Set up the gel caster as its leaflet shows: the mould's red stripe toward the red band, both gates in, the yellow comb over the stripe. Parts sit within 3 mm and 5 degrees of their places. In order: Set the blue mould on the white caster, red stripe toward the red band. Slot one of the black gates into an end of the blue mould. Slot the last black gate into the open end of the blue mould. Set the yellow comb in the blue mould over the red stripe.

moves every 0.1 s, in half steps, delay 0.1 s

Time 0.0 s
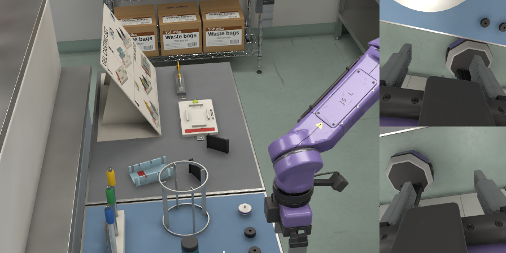C534 R547688658500600500491500600094e605611600 L538709448500600500491500600094e602618488

hold
B505500505
B518500517
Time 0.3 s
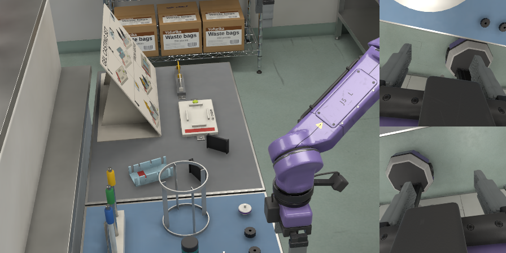C534 R547688658500600500491500600094e605611600 L538709448500600500491500600094e602618488

B533501532
R487504495 L491508495 B545502545
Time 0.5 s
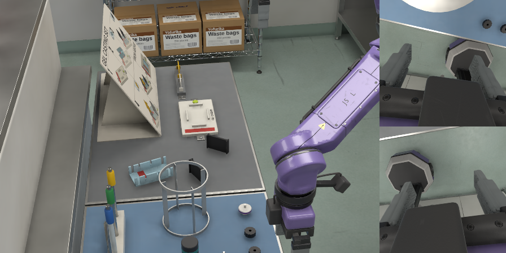C534 R541687654499600500488500599094e601611599 L538708444499600500488500599094e600618487

R486504493 L491508493 B551502550
L498504494 B550502547
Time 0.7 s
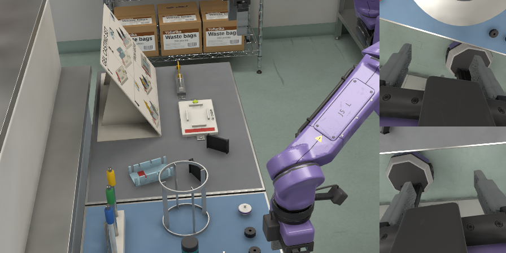C534 R522688644500600500480500598094e589611594 L535709434500600500480500598094e596618482

B542502540
B528501527
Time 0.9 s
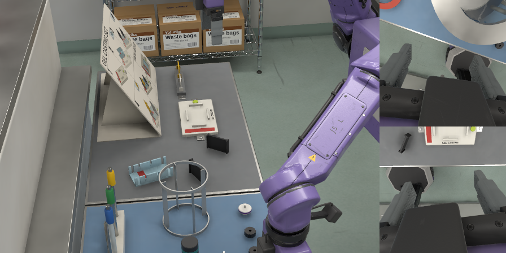C534 R505688632500600500474500596094e575612588 L532710423501600500474500596094e590618476

L507494504 B511500510
R510496508 L504494507
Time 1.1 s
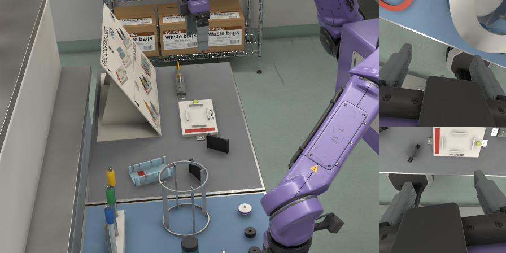C534 R498688626501600500470500595094e567612583 L532710418501600500470500595094e588618472

hold
hold
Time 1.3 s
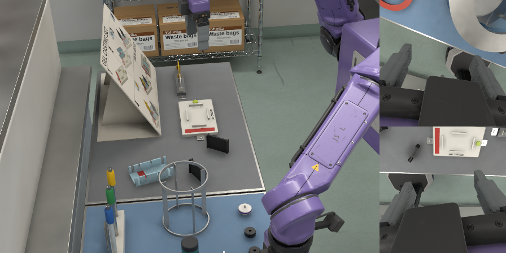C534 R499688627500600500470500596094e567612583 L533709419500600500470500596094e587618472

hold
R495502495
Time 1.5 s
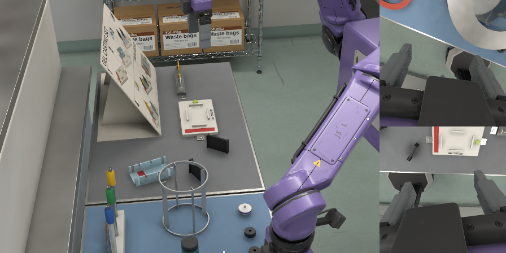C534 R500688628500600500471500596094e567611583 L533709420500600500471500596094e587618472

hold
hold
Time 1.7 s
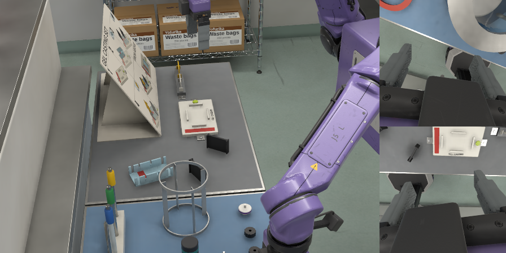C534 R499688627500600500471500596094e567611583 L532709419500600500471500596094e587618472

L502498501
hold
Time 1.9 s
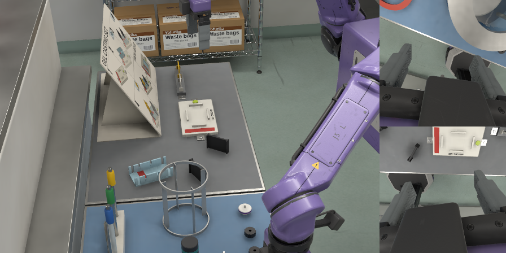C534 R499688627500600500471500596094e567611583 L533709420500600500471500596094e587618472

hold
R492512484500500500488
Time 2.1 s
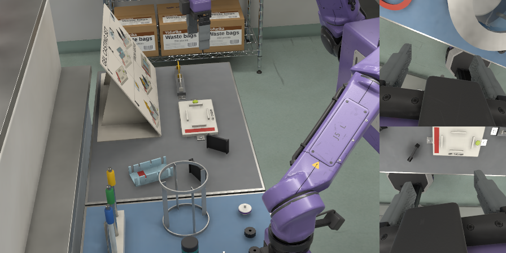C534 R499688627500600500471500596094e567611583 L532709420500600500471500596094e587618472

R484526467
R469548444500498500500
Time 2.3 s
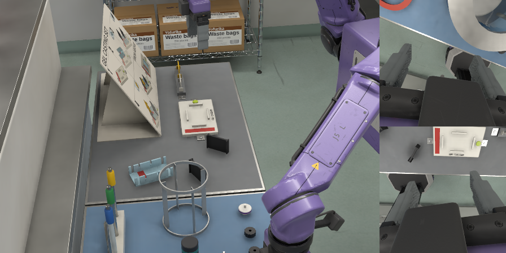C534 R499689626500600500471500596082e567612583 L533709420500600500471500596094e587618472

R456564424500496500500
R449576412500496500500e468522485
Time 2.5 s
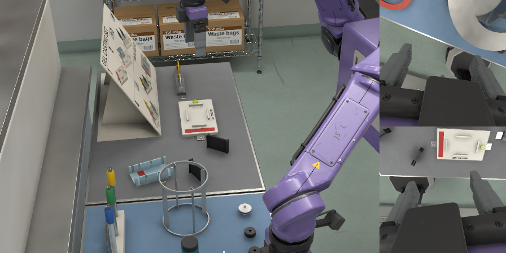C534 R496693621500600500470500595082e566613581 L533709420500600500471500596094e587618472

R448578408500496500500e467518498
R450578407500496500500e465516507
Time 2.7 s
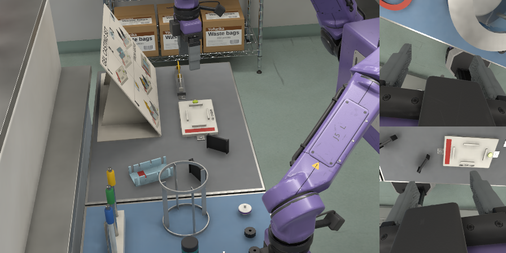C534 R491699614500600500469500595082e563615579 L532709419500600500471500596094e587618472

R450578407498494500500e459518510
R450578405499494502500e455528501
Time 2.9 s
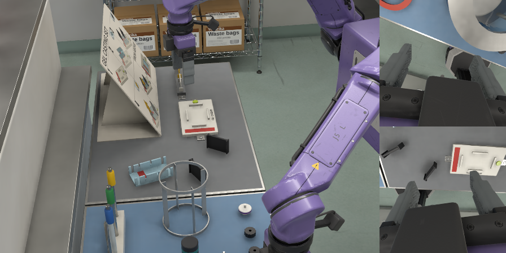C534 R486707604501600501467500594082e558617580 L533709420500600500471500596094e587618472

R447580404499494502500e450536498
R448582406e447542495
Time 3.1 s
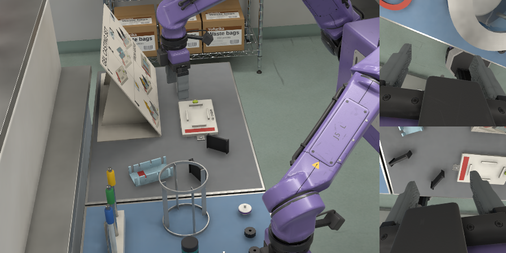C534 R483712598500600500466500594082e556618580 L533709420500600500471500596094e587618472

R451586409498496500500
R454592417498496500500
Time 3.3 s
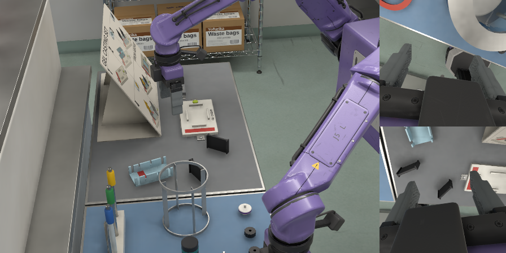C534 R479719590500600500465500594082e552622579 L533709419500600500471500596094e587618472

R459598426500496502500
R467600440500496502500
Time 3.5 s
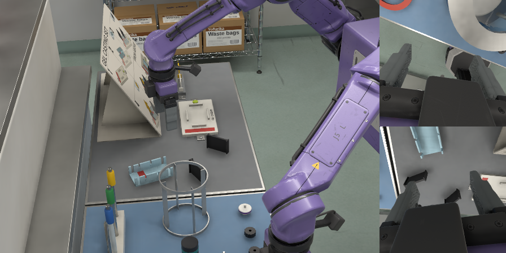C534 R475727584501600500464500593082e547627578 L533709420500600500471500596094e587618472

R474598455500496502500
R485584473
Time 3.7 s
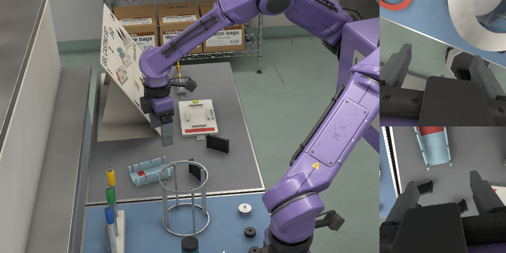C534 R472735579501600501463500593082e542632576 L532709420500600500471500596094e587618472

R493566487
R497540495
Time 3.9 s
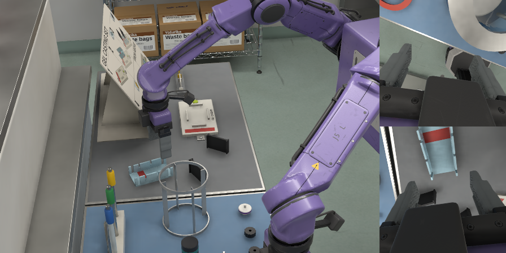C534 R471742576501600501462500592082e539638575 L532709419500600500471500596094e587618472

hold
hold
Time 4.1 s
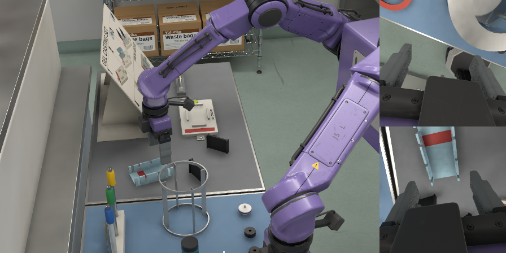C534 R471746576500600500462500592082e537640575 L532709420500600500471500596094e587618472

R500500500
hold
hold
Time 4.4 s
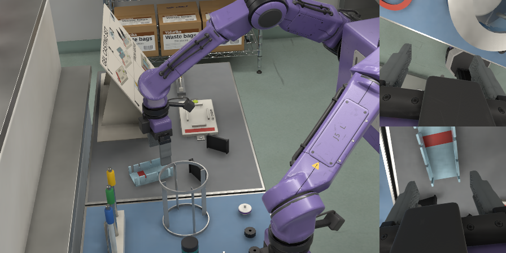C534 R471746576500600500462500592082e537640575 L533709420500600500471500596094e587618472

R500516502
R500532502
R502550501e486530495
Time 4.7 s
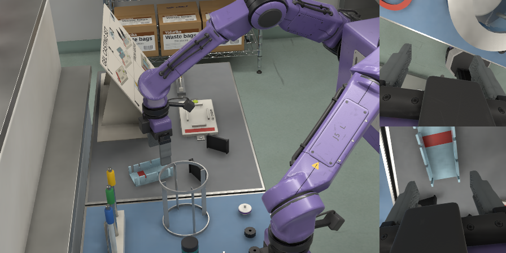C534 R470747576500600500462500592082e537641575 L533709420500600500471500596094e587618472

R502558500e484536494
R502556500e484534496
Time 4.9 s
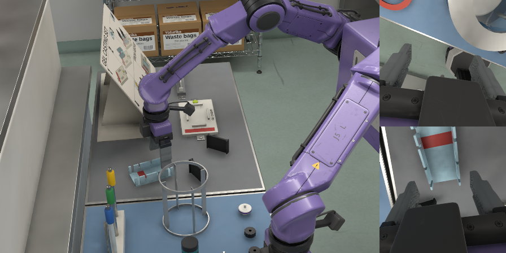C534 R471750576500600500462500592082e536643575 L533709420500600500471500596094e587618472

R502546500e487528499
R502530501e492518500
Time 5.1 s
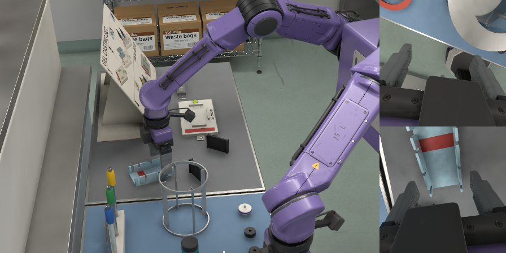C534 R471755576500600500462500592082e534646574 L532709420500600500471500596094e587618472

Re498508499
hold
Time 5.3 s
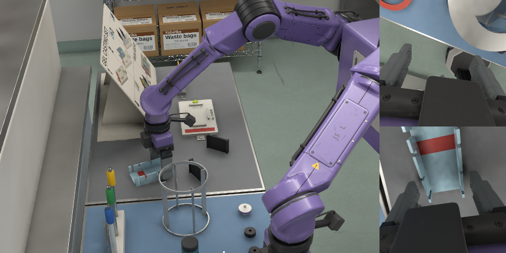C534 R471759576500600500462500592082e534648574 L532709420500600500471500596094e587619472

R500500500500500500468
hold
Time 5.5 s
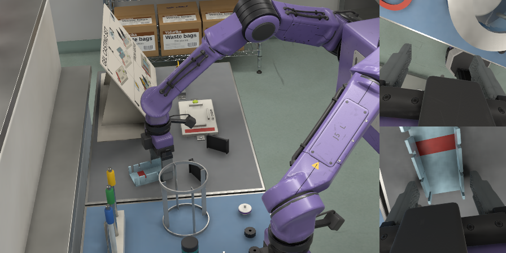C534 R471759576500600500462500592082e533648574 L532709420500600500471500596094e587618472

hold
hold
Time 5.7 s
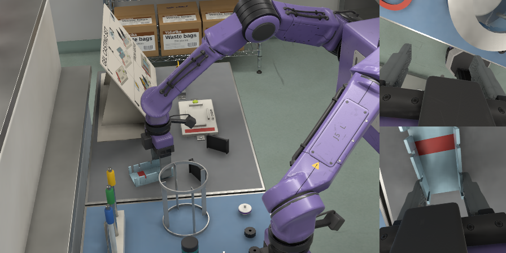C534 R471759576500600500462500592058e533648574 L533709420500600500471500596094e587618472

hold
R500500500500500500492
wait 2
R500474500
R501446506500496500500
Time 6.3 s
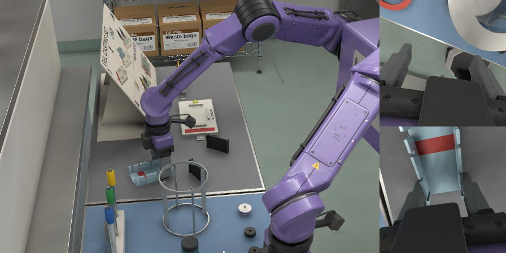C534 R471759576500600500462500592057e533648574 L533709420500600500471500596094e587618472

R509418529500480500500
R523410558500464500500
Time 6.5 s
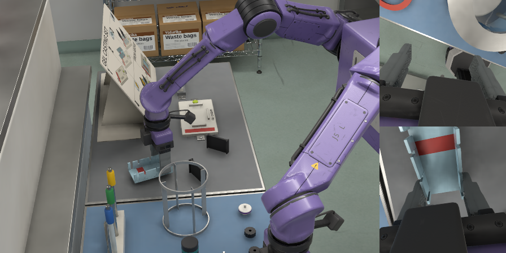C534 R471754577500600500460500592057e534646574 L532709420500600500471500596094e587618472

R533426593500450500500
R542454617500440498500e517434570
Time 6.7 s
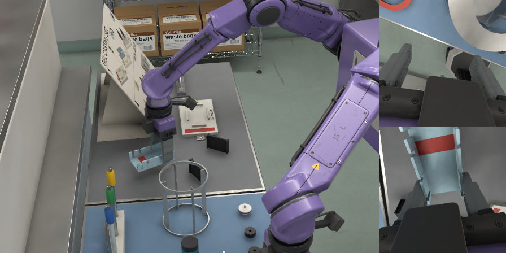C534 R473746582499600500450499587057e537640577 L533709419500600500471500596094e587618472

R548480632500434498500e510448582
R549494638500430498500
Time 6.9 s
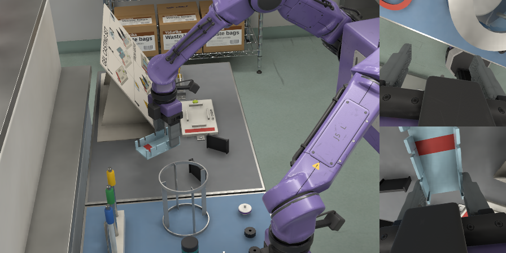C534 R476743592500600500436500577057e539634582 L533709419500600500471500596094e587618472

R551498640500428500500
R551498640500426500500
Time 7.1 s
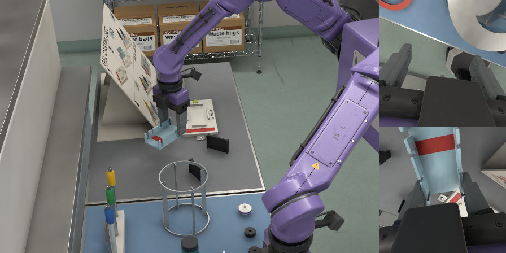C534 R480743603500600500422500562057e539630590 L532709420500600500471500596094e587618472

R551498640502426500500
R551500640502428500500
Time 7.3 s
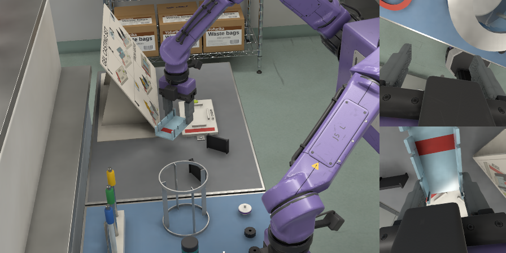C534 R484742615500600499410500544057e540627599 L532709420500600500471500596094e587618472

R551502638502432500500
R548508634500438500500
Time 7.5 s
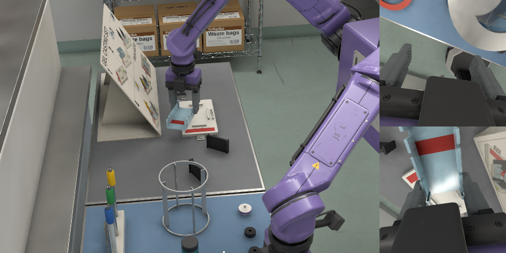C534 R489742627500600500403500524057e542625609 L533709420500600500471500596094e587618472

R544520617500448500500e518508588
R534536595500462500500
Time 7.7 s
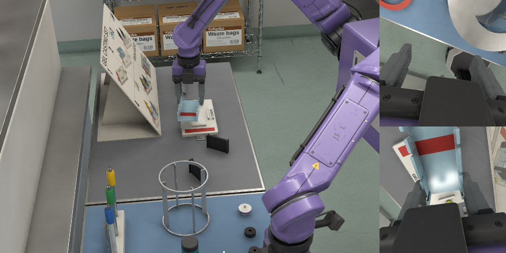C534 R493743638500600500400500506057e544624618 L533709420500600500471500596094e587618472

R522546563502478500500
R513548534
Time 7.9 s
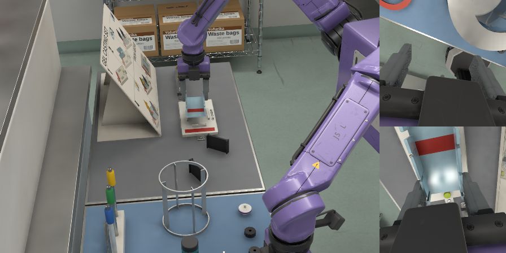C534 R496747647500600499400500494057e545627627 L533709420500600500471500596094e587618472

R506536515
hold
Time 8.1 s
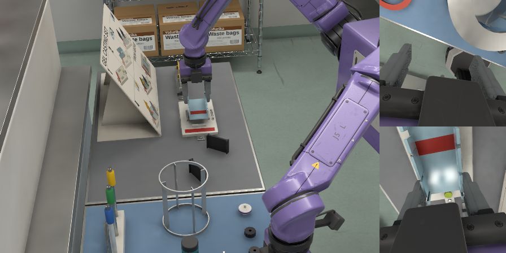C534 R497751648500600500400500493057e543629628 L532709420500600500471500596094e587618472

hold
hold
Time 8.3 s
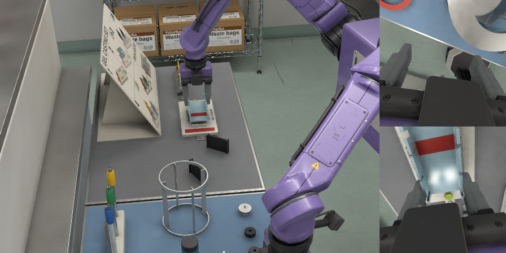C534 R497752649500600500400500493057e543630629 L532709420500600500471500596094e587618472

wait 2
R498500500500498500500
R497504503
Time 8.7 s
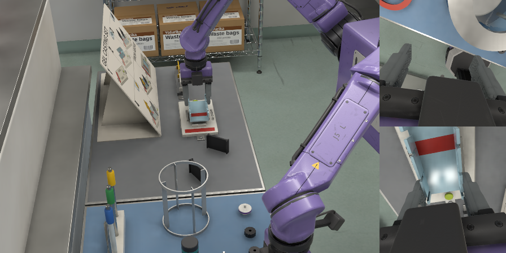C534 R497752649500600500400500493057e543630629 L533709420500600500471500596094e587618472

R495506503
R497510503500498500500
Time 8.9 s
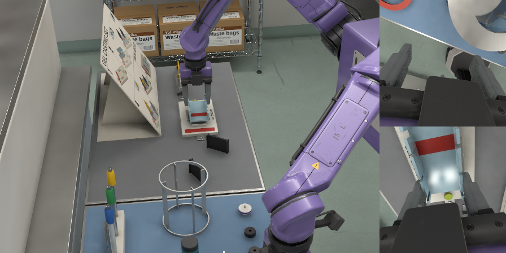C534 R496752649500600500400500492057e543630629 L533709420500600500471500596094e587618472

R499512502
R500516502
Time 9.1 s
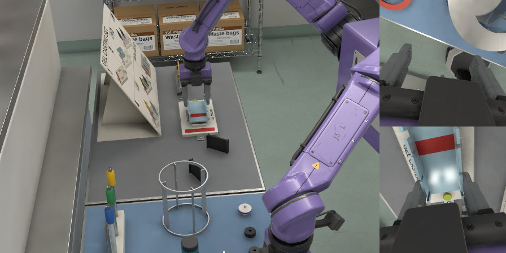C534 R496753649500600500400500492057e542631629 L533709420500600500471500596094e587618472

R500516502
R500516500
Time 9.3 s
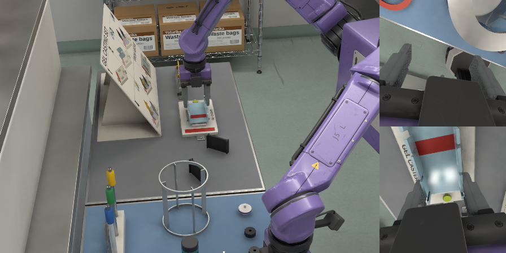C534 R496754649500600500400500492057e542632629 L532709420500600500471500596094e587618472

R500512500
hold
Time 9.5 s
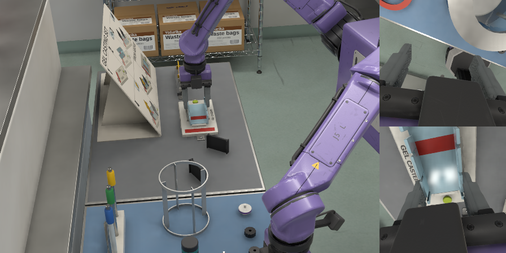C534 R496756649500600500400500492057e541633630 L533709420500600500471500596094e587618472

hold
hold
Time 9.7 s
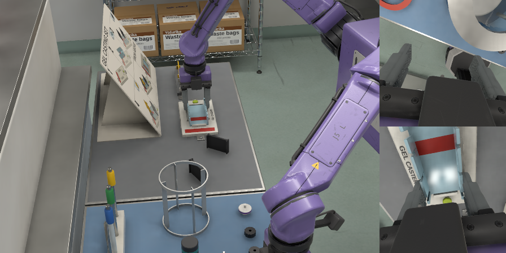C534 R496756649500600500400500492057e541633630 L533709420500600500471500596094e587618472

R500502500500500500515
hold
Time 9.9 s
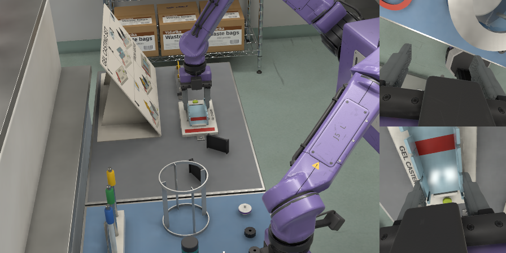C534 R496756649500600500400500492057e541633630 L533709420500600500471500596094e587618472

hold
hold
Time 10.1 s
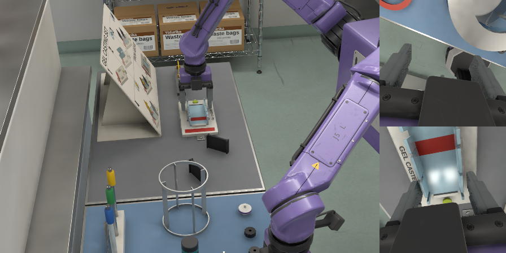C534 R496757649500600500400500492072e541633630 L532709420500600500471500596094e587618472

R500486500
R500464500
R501434496500498500500
